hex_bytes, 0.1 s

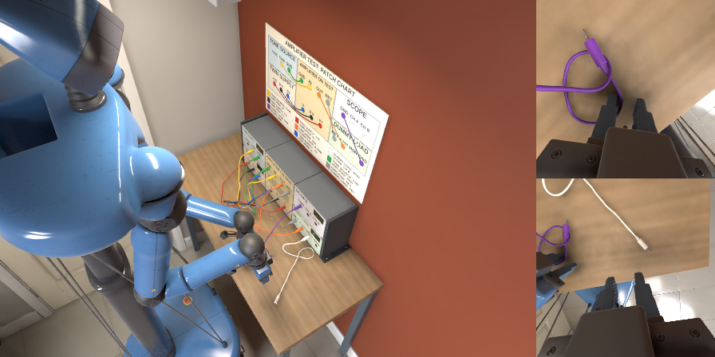R -20 1167 597, 12 99 7, 51 0 -86, 26. L -77 1300 738, 5 99 -11, -40 -9 -91, 26. Base. Camera 1318, 0 74 67, 100 0 0

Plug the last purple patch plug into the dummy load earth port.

800800800800800800B958008037BB800800800B9E800800800
